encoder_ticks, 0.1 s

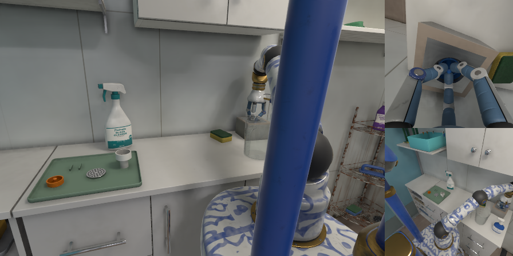R joints 25 52 -3 49 4 78 -103, 613 -269 86, 2 2 -100, 26 97 2, 6, tips 0 -11 146, 10 5 147, -10 5 147. Torso joints 449. Base. Camera -247 339 368, 90 -30 -32, -31 -95 3
2337,2644,2018,2606,2089,2938,878,6,0,-11,146,10,5,147,-10,5,147,449,0,0,2048

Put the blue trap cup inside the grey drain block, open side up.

2337,2643,2018,2605,2089,2939,879,0,0,-10,146,8,5,146,-8,4,146,449,0,0,2048
